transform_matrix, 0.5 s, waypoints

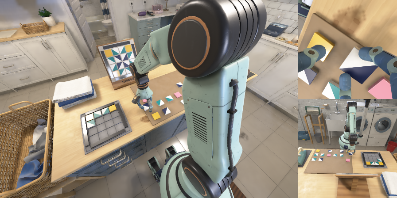R 351 19 70, -26 -2 -96, 96 1 -26, 48, tips 0 -41 147, 25 12 149, -24 10 149. Base. Camera 41 175 601, 53 -29 -79, -48 -88 0
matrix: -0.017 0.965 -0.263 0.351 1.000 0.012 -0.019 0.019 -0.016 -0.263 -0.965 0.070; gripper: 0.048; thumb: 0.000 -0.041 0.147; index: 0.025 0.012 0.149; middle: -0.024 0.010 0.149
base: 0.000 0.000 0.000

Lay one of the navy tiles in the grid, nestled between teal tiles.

matrix: -0.002 0.966 -0.259 0.397 1.000 0.002 -0.001 0.219 0.000 -0.259 -0.966 0.070; gripper: 0.033; index: 0.011 0.009 0.145; middle: -0.009 0.008 0.144
